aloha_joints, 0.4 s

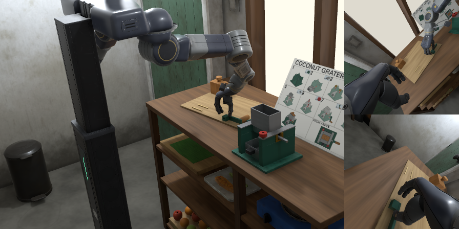R joints -3 75 -128 42 -22 42 90, 502 76 47, 1 0 -100, -18 98 0, 40, tips 14 18 124, 24 73 126, 6 73 125, -10 40 66, -22 39 59. L joints 107 44 -58 134 73 -103 -6, 303 334 307, 0 0 -100, -98 20 0, 33, tips 15 -23 124, 23 -71 126, 7 -71 126, -10 -41 66, -21 -39 60. Torso joints 701. Base. Camera -478 -1396 870, 40 82 -42, 87 -48 -10
[1.864, 0.777, -1.011, 2.343, 1.267, -1.795, -0.099, 0.34, 0.015, -0.023, 0.124, 0.023, -0.071, 0.126, 0.007, -0.071, 0.126, -0.010, -0.041, 0.066, -0.021, -0.039, 0.060, -0.049, 1.318, -2.238, 0.737, -0.390, 0.737, 1.570, 0.42, 0.014, 0.018, 0.124, 0.024, 0.073, 0.126, 0.006, 0.073, 0.125, -0.010, 0.040, 0.066, -0.022, 0.039, 0.059, 0.701, 0.000, 0.000, 0.000]

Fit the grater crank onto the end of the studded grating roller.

[1.866, 0.775, -1.012, 2.343, 1.267, -1.795, -0.102, 0.34, 0.015, -0.023, 0.124, 0.023, -0.071, 0.126, 0.007, -0.070, 0.126, -0.010, -0.041, 0.065, -0.021, -0.039, 0.060, -0.020, 1.318, -2.233, 0.763, -0.393, 0.744, 1.541, 0.43, 0.015, 0.018, 0.125, 0.024, 0.073, 0.126, 0.006, 0.073, 0.125, -0.010, 0.040, 0.066, -0.021, 0.039, 0.059, 0.701, 0.000, 0.000, 0.000]
